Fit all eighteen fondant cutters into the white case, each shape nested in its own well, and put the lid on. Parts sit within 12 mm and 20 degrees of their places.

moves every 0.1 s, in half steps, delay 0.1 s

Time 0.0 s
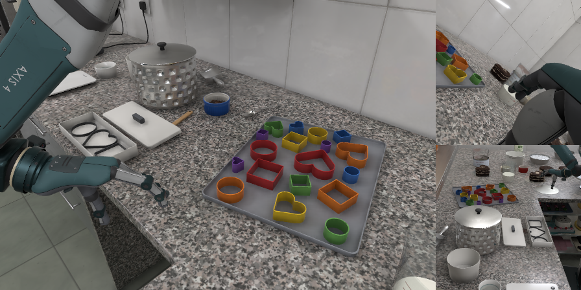C534 R460585336547588503588453495096t515488623i521606624m504606625e473489332

hold
B505500500
B517500500
B530500500
B534500500
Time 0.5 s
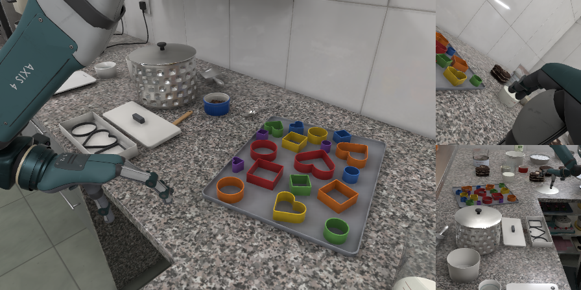C534 R464585338547588503588453495096t515488623i521606624m504606625e476489333

B527500500
hold
hold
hold
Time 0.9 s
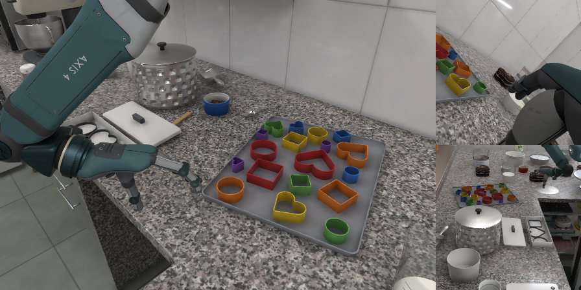C534 R472586344547588502588453495096t515488623i521606624m504606625e485489339

hold
hold
hold
hold
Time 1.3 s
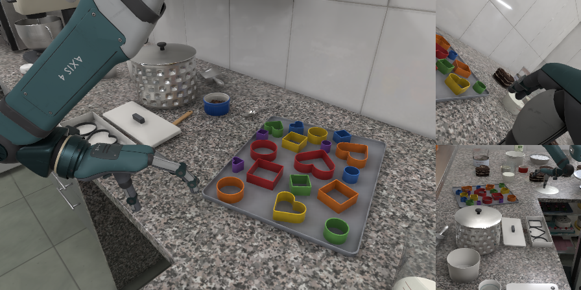C534 R472585343547588502588453495096t515488623i521606624m504606625e485489339

hold
hold
hold
Rm500497500
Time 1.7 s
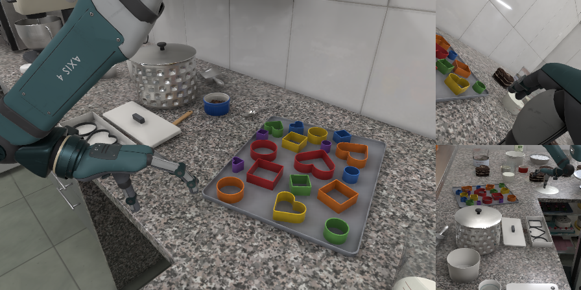C534 R472585343547588503588453495096t515488623i521606624m504606625e485489339

Ri498500500m500480498
Ri496500500m500453483
Ri495500500m502445459
Rm502462454
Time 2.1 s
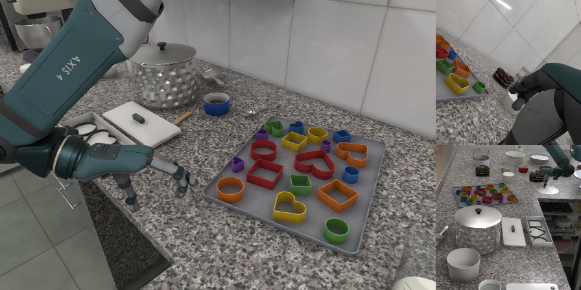C534 R472585343547588503588453495084t515488623i518605624m504569616e485489339

Ri498500500m502485468
hold
hold
R526496519499492503500t500502501i500498501
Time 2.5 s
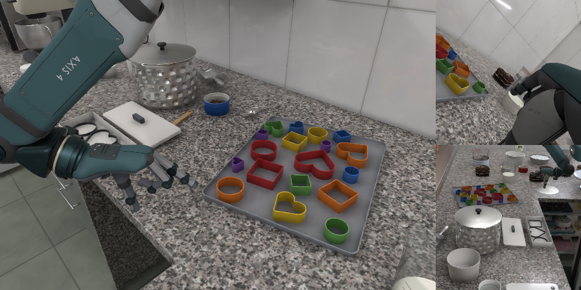C534 R472585343547588503588453495071t515488623i516605624m506543575e485489339

R554494541497482508500t500512501i500489501
R575492558496478511500i500489501
R583492566494476511500t500512501i499487500
R586492569493478510500t500507499i499487500
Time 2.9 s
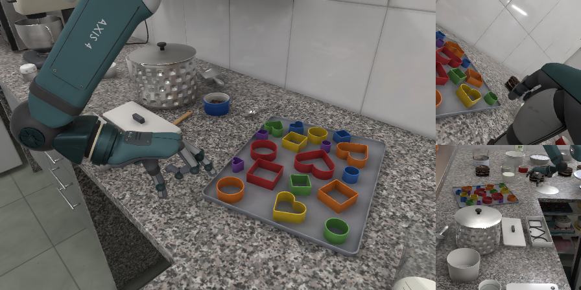C534 R483584352542591506590458507055t515499626i516594625m506543575e485478347

R586490569494480511500t500506499i500487500
R587490570492480512500t500509499i500488500
R588490572492482510500t500511500i500495500
R588492572493484510500t500511500i500496500
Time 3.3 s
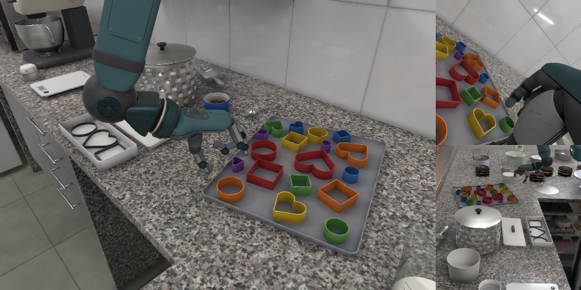C534 R502583367533594506591466523037t515508624i515578625m506543575e482459357

R587492570493486510500t500502500i500495500m500500499
R587490570492486510500t500509499i501486498m500500497
R585490571492486510500t500500499i500498500m500500499
R586492573492488510500t501511499i501493499m500500499
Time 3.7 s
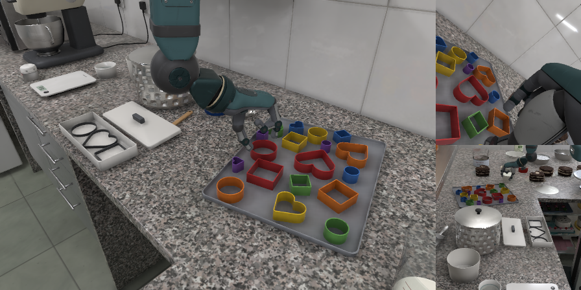C534 R520582381526596504590474535023t515518624i516569624m506543573e478450364

R588492572493488510500t500500501i500507501m500500502
R587492570493488510500t500499501
R585492571492490510500
R585492571493490510500
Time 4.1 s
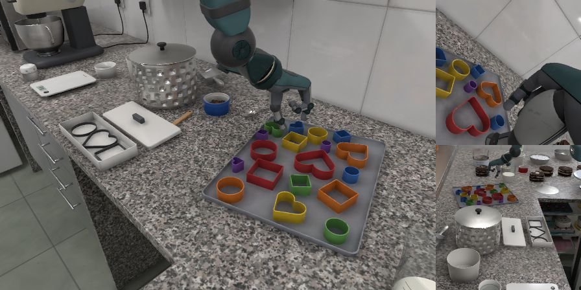C534 R539580396518598500589483543024t515519625i516574625m506543574e476450368

R586492573493490508500
R585494571493490508500
R584494569493490508500
R578494561493492508500
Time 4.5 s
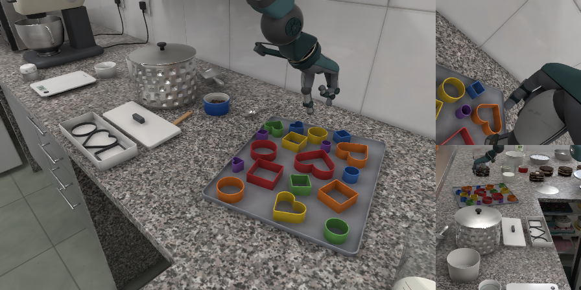C534 R557579411512599495586492551026t515518625i516575625m506543575e477458373

R566492553493492508500
R543492537495494504500
R523494521497496503500
R510496507
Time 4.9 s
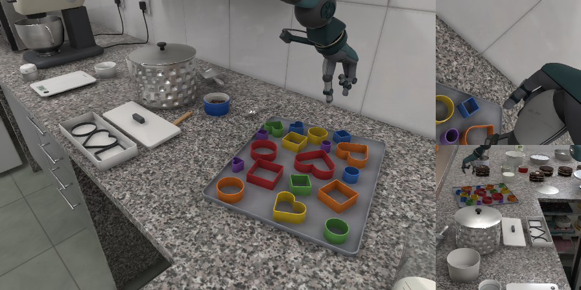C534 R568577421507599491583499555026t515518625i516576625m506543575e478473376

hold
hold
R500500500
R500502500
R500510500e500510500
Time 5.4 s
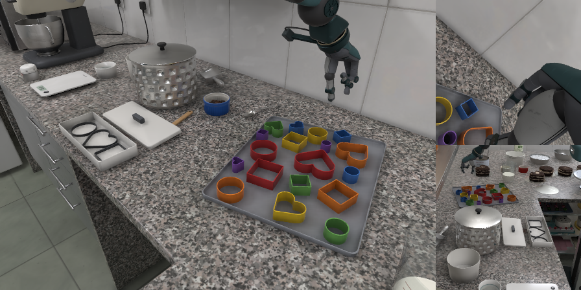C534 R569577421506599491583500555026t515518625i516576625m506543575e478475376

R500524500e500526500
R500540500e500540500
R500552500e500552500
R500554500e500556500
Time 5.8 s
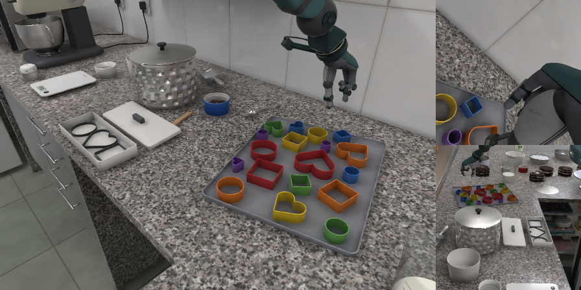C534 R569584421506599491583500555026t515518625i516576625m506543575e478480376

R500550500e500552500
R500542500e500544500
R500534500e500534500
R500528500e502528499
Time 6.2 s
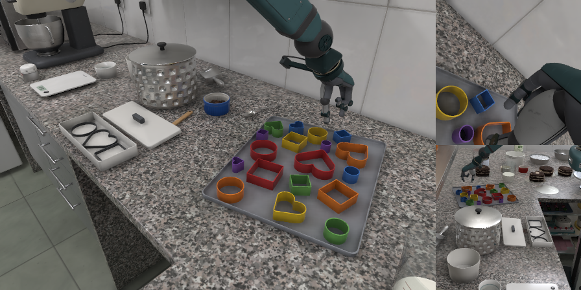C534 R569594421506599491583500555026t515518625i516576625m506543575e478491376

R500518500e502516499
Re502506499
hold
hold
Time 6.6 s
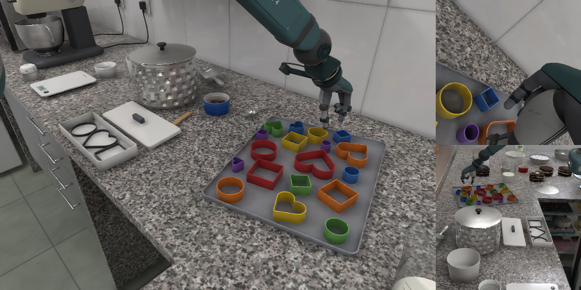C534 R569597421506599491583500555026t515518625i516576625m506543575e478495376

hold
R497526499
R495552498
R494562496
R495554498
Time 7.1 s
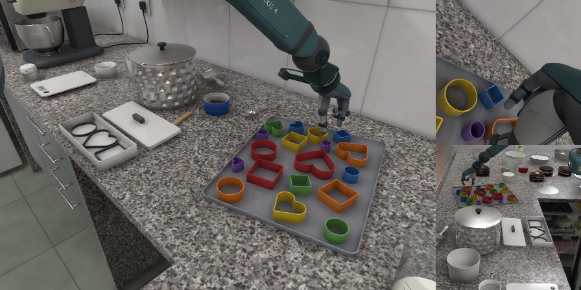C534 R568602421506599491583500555026t515518625i516576625m506543575e478499376

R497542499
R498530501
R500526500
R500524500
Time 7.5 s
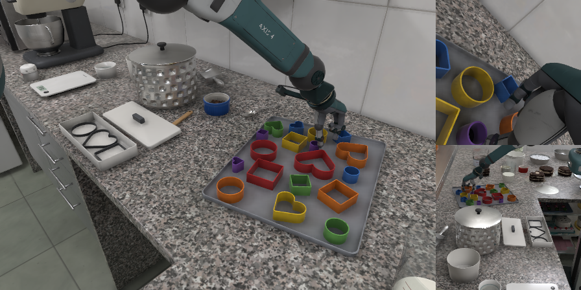C534 R568611421506599491583500555026t515518625i516576625m506543575e476509375

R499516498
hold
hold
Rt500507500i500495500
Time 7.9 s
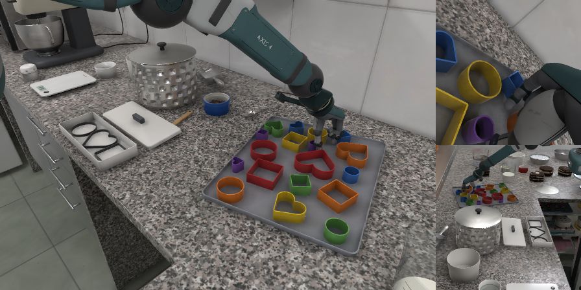C534 R568615421506599491583500555026t515518625i516576625m506543575e476514375

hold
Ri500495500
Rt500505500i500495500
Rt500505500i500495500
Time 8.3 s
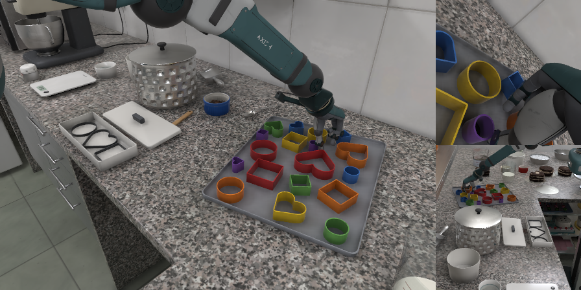C534 R568615421506599491583500555018t515524625i516571625m506543575e476514375

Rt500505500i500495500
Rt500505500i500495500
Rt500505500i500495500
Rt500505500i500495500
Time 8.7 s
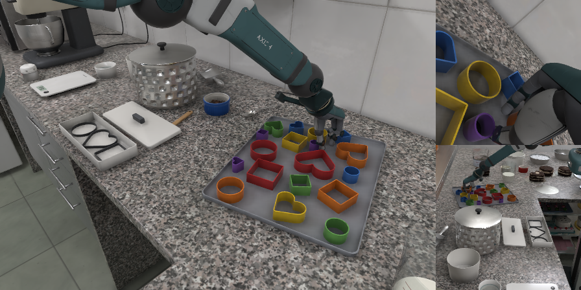C534 R568615421506599491583500555009t516530625i516565626m506543575e476514375

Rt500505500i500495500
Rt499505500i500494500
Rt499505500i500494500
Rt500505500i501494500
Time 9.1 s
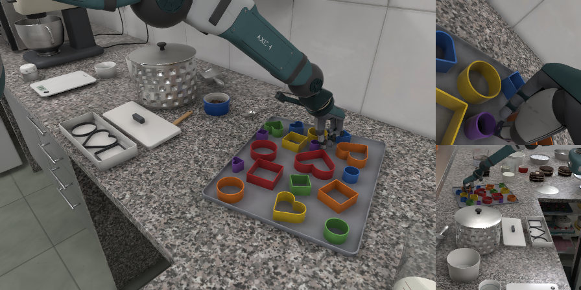C534 R568615421506599491583500555000t515536625i516559626m506543575e476514375

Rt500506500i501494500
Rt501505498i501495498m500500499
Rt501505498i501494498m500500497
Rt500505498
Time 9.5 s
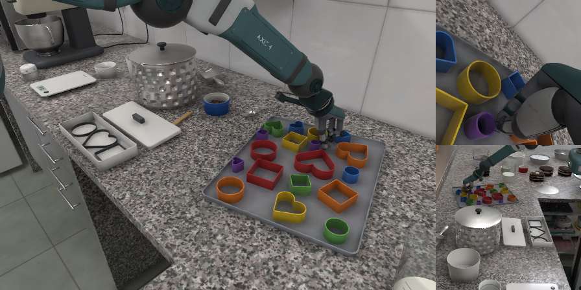C534 R568615421506599491583500555000t515541625i517553626m506543574e476514375

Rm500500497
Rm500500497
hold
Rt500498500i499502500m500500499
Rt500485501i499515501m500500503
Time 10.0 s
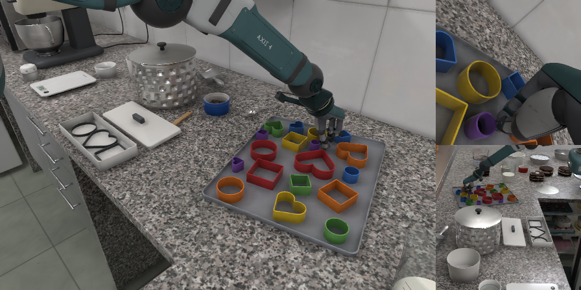C534 R568615421506599491583500555000t515541624i517553626m506543569e476514375

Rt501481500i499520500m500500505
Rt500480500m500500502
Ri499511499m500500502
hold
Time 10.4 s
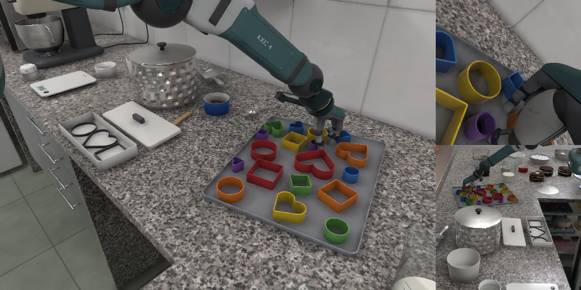C534 R568615421506599491583500555021t515522625i516571626m506543573e476514375

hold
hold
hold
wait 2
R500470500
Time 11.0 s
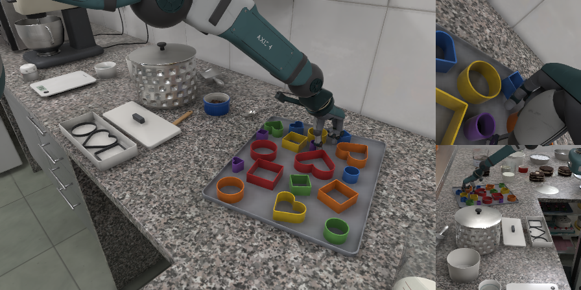C534 R568615421506599491583500555026t515518625i515575625m506543574e476514375

R498446501501502502500
R486450502509512505500
R470476501515522509500t500503500
R467500500516524510500t500502500i500499500
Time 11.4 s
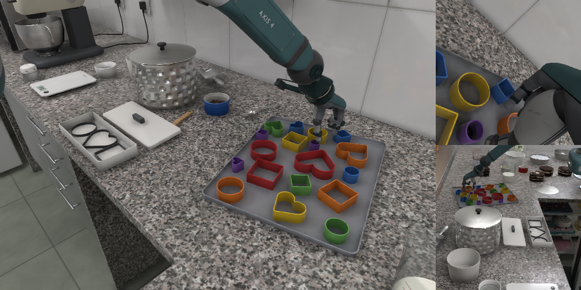C534 R566606421504600495586499550026t515518625i515575625m506543574e477502376

R474514501515522509500
R485514500509514505500
hold
hold
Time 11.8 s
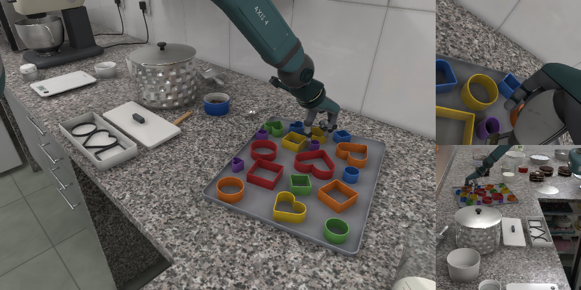C534 R561608421499600503592500539024t515520625i515575625m506543574e477497376

hold
R499514503
R497526503500500500500
R497530503
R500524500
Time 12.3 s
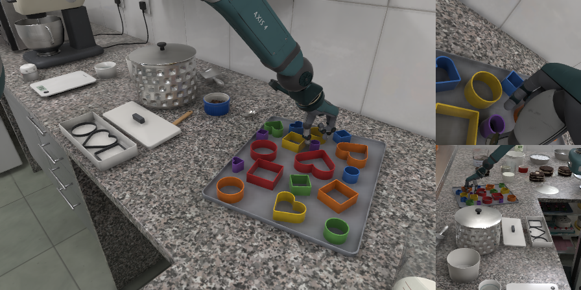C534 R561611422499600503592500539024t515520625i515575625m506543574e477500377

R500516500
hold
hold
Rt500506500i500495500
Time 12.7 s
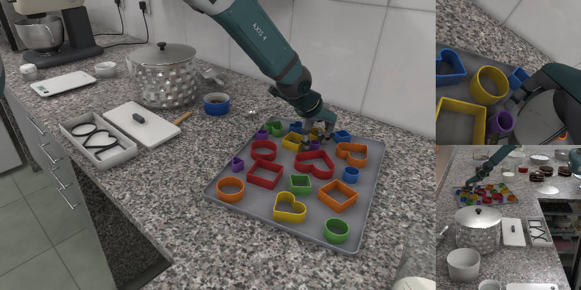C534 R560614422499600503592500539024t515520625i515575625m506543574e477503377

hold
Rt500505500i500495500
Rt500505500i500495500
Rt500505500i500495500
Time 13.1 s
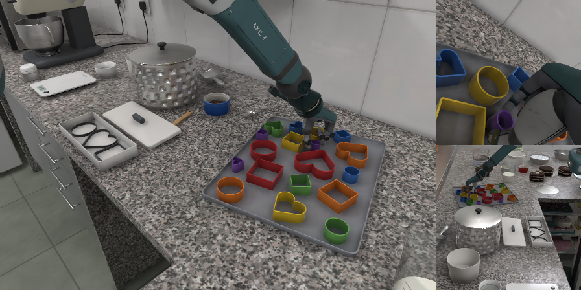C534 R560614422499600503592500539016t515525625i515570625m506543574e477503377

Rt500505500i500495500
Rt500505500i500495500
Rt500503499i500497499m500500499
Rt500504499m500500497
Ri501497499
Rm500500497
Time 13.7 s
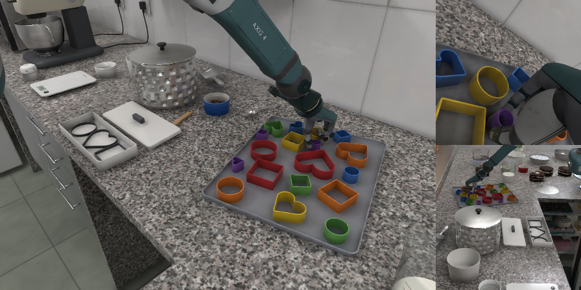C534 R561614422499600503592500539011t515529625i515566625m506543573e477503377

Rt500503499m500500497
hold
R500494500
R500472500
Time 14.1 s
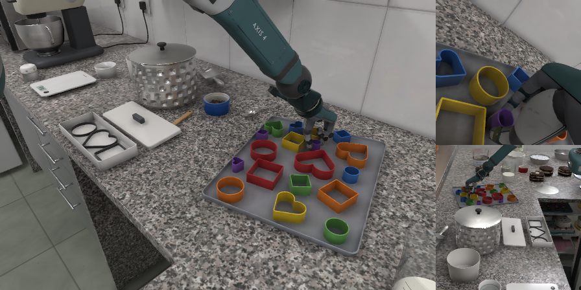C534 R560614422499600503592500539011t515529625i516566625m507543569e477503377

R498450501
R484446503500498500500
R463454506498496501500
R437470511498494501500
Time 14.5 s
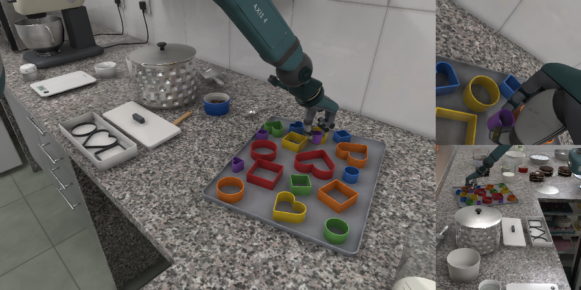C534 R559606422499600504592499540011t515529624i516566625m507543569e477493377

R418480518498492501500
R404490520498490501500
R395496521498488501500
R394500522499488503500
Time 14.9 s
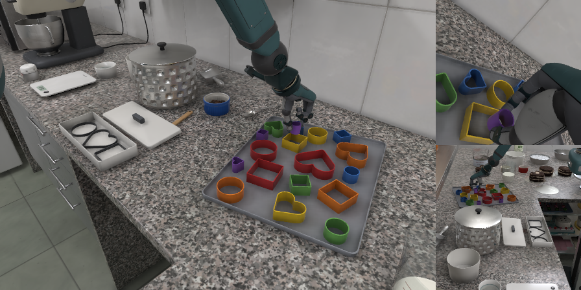C534 R543601425499600503589499545011t515529624i516566625m507543569e473479381

R394502524499486503500
R393502525498486501500
R394500522500484500500
R394500522500484500500
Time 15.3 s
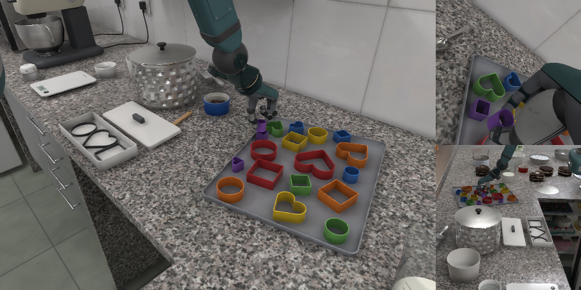C534 R521601429498600503584500554011t515529624i516566625m507543569e467470387

R392500523499484503500
R391502525499482503500t501503499i500497499m500500499
R393500525500482500500
R392500523500480500500
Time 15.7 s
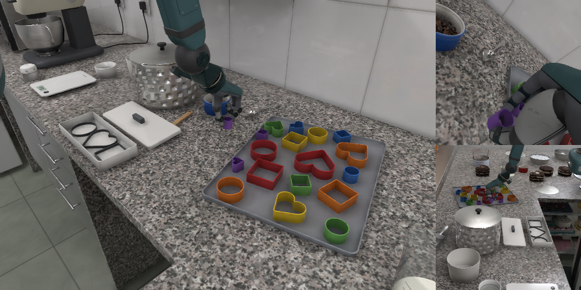C534 R498601434498600502577500564011t515529624i516566625m507543569e460465393

R392500523498480501500
R390500524498478501500
R391500525500478500500
R391500525500478500500
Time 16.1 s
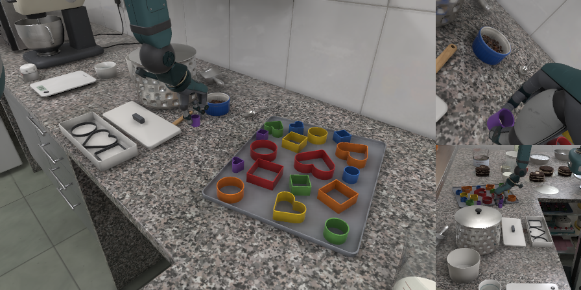C534 R476601438498600501566500575011t516529624i515566625m507543568e451462401

R390500524501476502500
R390500524498474501500
R390500524498474501500
R389502522501474502500
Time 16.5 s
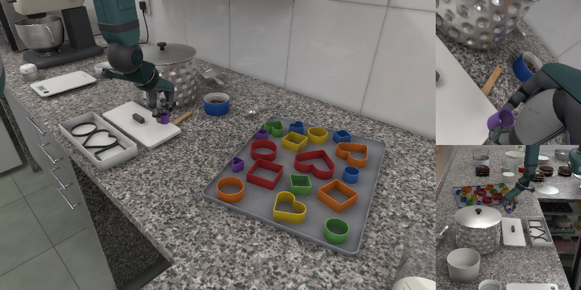C534 R454601443498600501552501586011t516529624i515566625m507543568e439461408

R389500522501474502500
R389500522500472500500
R388500524500472500500
R387500523500472500500
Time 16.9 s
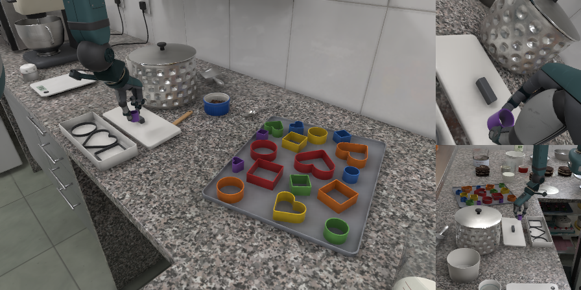C534 R431601447498600500534501594011t516529624i515566625m507543568e425460414

R389500522500472500500
R391500521500472500500
R393504520499474503500
R404508517499478503500
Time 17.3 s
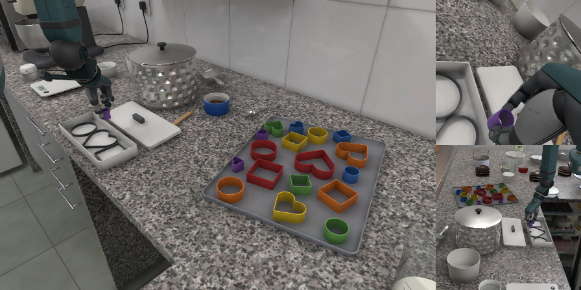C534 R409601452498600499514501599011t516529624i515566625m507543568e409460418

R421512514500482500500
R443516510500486500500
R459522507500490500500
R477516502
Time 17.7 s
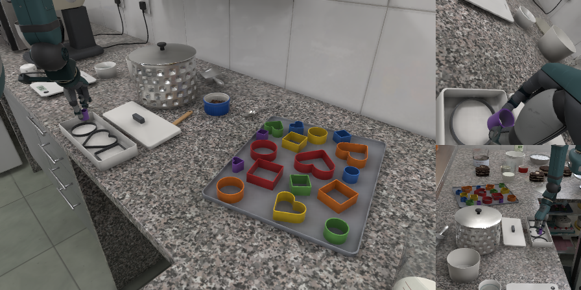C534 R393604455498600498500502600011t516529624i515566625m507543568e398463419

hold
hold
hold
R498514501503502501500
